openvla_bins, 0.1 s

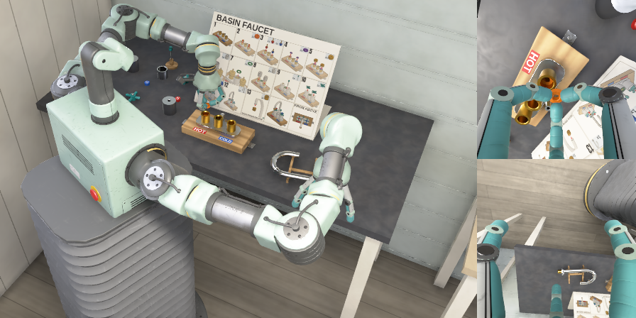R 227 103 1462, -4 71 71, -67 -54 51, 142, tips 0 -82 147, 71 41 147, -71 41 147. L -110 -189 1973, -4 71 71, -60 -58 55, 14, tips 0 15 132, 14 -7 132, -13 -7 133. Base. Camera 2205, 3 -71 -71

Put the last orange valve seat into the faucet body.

128 128 128 128 128 128 255 128 128 128 128 128 128 128 128 128 144 136 119 129 130 132 0 128 128 128 128 128 128 128 128 128 128 128 128
